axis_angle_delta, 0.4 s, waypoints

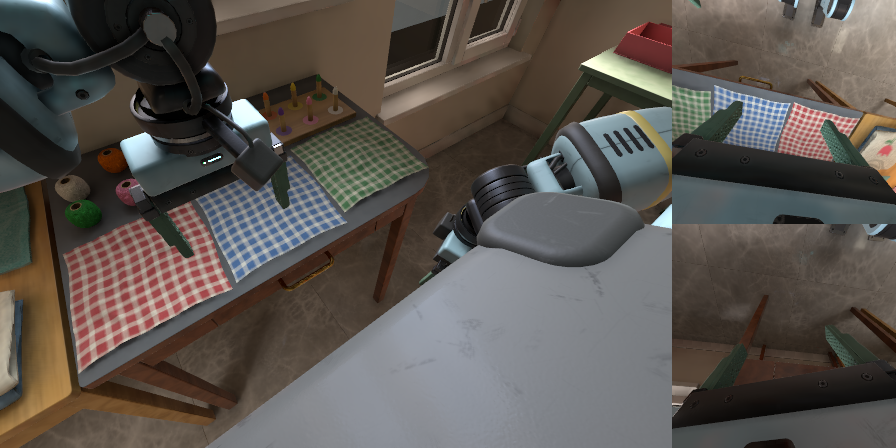R 309 -373 753, 18 1 -98, -34 94 -6, 110. L 427 -68 982, 0 0 -100, 0 100 0, 110. Base. Head -35 53. Camera 190 -43 1252, 49 -34 -80, -58 -82 0

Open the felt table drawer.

right position: 3.1 3.0 -4.8; rotation: -0.23 -0.51 0.83 26.8
left position: 0.0 0.0 0.0
base: 0.0 0.0 0.0
